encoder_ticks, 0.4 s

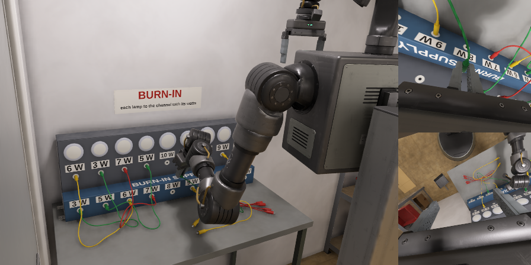R joints 154 -2 -98 103 -56 58 -150, 311 49 635, 0 0 -100, 0 100 0, 110. L joints 6 13 5 108 -12 -88 35, 525 388 145, 44 22 -87, -45 89 0, 12. Torso joints 924. Base. Camera -603 600 712, 92 -23 -32, -23 -97 5
3795,2023,937,3220,1409,2711,338,110,2118,2191,2104,3278,1917,1051,2449,12,924,0,0,2048

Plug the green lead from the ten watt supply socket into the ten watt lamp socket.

3796,2022,940,3222,1409,2711,342,110,2249,2095,2309,3151,1797,1082,2186,0,924,0,0,2048
